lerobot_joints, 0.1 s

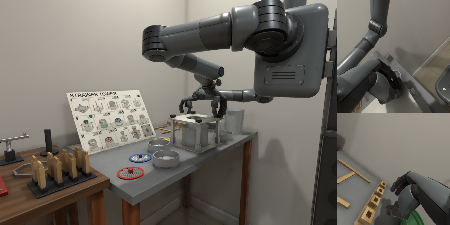R joints 22 44 -22 85 20 -47 37, 698 -375 106, 24 -4 -97, 96 -12 24, 38, tips 16 20 123, 26 74 125, 6 74 125, -13 40 66. L joints 80 38 -86 123 80 -44 -4, 348 -131 156, 2 3 -100, 25 97 3, 21, tips 17 -28 123, 25 -67 125, 6 -64 124, -13 -40 61. Torso joints 673. Base. Camera -35 775 312, 60 -79 -15, -80 -61 0
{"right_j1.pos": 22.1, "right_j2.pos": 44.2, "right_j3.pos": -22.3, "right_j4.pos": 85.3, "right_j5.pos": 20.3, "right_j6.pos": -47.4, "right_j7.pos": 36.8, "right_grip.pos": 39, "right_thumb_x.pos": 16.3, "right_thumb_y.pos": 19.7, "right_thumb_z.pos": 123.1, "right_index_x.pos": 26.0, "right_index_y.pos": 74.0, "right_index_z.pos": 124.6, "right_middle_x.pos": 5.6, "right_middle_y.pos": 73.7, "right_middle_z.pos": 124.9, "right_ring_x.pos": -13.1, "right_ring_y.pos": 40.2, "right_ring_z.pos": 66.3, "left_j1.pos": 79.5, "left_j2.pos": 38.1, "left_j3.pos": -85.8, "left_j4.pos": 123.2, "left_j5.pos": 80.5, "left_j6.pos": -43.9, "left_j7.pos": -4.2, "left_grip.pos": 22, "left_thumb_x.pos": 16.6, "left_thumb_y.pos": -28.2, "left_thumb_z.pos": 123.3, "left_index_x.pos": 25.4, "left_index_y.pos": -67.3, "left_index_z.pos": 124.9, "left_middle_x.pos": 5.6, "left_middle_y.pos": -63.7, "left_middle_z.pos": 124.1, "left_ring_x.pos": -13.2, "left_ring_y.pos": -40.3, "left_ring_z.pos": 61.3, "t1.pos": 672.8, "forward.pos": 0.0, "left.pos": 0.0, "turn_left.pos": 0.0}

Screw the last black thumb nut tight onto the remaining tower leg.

{"right_j1.pos": 22.2, "right_j2.pos": 44.2, "right_j3.pos": -22.4, "right_j4.pos": 85.3, "right_j5.pos": 20.3, "right_j6.pos": -47.5, "right_j7.pos": 36.8, "right_grip.pos": 39, "right_thumb_x.pos": 16.4, "right_thumb_y.pos": 19.3, "right_thumb_z.pos": 123.4, "right_index_x.pos": 25.9, "right_index_y.pos": 74.1, "right_index_z.pos": 124.6, "right_middle_x.pos": 5.6, "right_middle_y.pos": 73.6, "right_middle_z.pos": 124.9, "right_ring_x.pos": -13.3, "right_ring_y.pos": 40.2, "right_ring_z.pos": 66.4, "left_j1.pos": 79.5, "left_j2.pos": 32.3, "left_j3.pos": -79.9, "left_j4.pos": 112.5, "left_j5.pos": 105.4, "left_j6.pos": -55.4, "left_j7.pos": -43.0, "left_grip.pos": 6, "left_thumb_x.pos": 18.6, "left_thumb_y.pos": -42.2, "left_thumb_z.pos": 119.3, "left_index_x.pos": 24.4, "left_index_y.pos": -56.3, "left_index_z.pos": 121.9, "left_middle_x.pos": 5.6, "left_middle_y.pos": -58.7, "left_middle_z.pos": 122.1, "left_ring_x.pos": -13.2, "left_ring_y.pos": -40.2, "left_ring_z.pos": 59.3, "t1.pos": 672.6, "forward.pos": 0.0, "left.pos": 0.0, "turn_left.pos": 0.0}
